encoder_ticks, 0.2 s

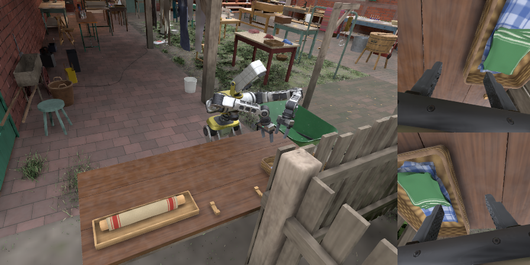R joints 128 20 -118 86 -51 65 142, 486 -28 184, 14 26 -96, -99 -1 -14, 70. L joints 116 33 -100 91 113 -78 -34, 485 86 184, 14 -26 -96, 99 1 14, 70. Torso joints 268. Base. Camera 1461 -1046 1079, -74 38 -55, 43 90 5
3510,2274,706,3031,1473,2787,3667,70,3370,2429,914,3087,3335,1166,1666,70,268,0,0,2048

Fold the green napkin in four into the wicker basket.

done
